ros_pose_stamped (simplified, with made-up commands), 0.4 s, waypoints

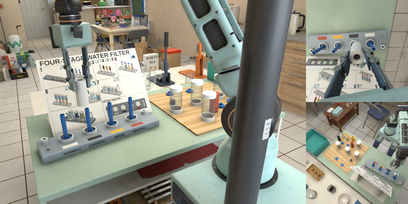R 482 269 231, 0 0 -100, -27 96 0, 36. Base. Camera -299 415 483, 81 -43 -39, -47 -88 -2
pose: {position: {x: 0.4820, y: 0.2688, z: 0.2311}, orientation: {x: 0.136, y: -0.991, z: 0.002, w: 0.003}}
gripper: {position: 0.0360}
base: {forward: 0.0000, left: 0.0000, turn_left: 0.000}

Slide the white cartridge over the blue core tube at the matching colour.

pose: {position: {x: 0.4980, y: 0.3354, z: 0.2210}, orientation: {x: 0.207, y: -0.978, z: -0.001, w: -0.001}}
gripper: {position: 0.0269}
base: {forward: -0.0001, left: -0.0003, turn_left: 0.000}
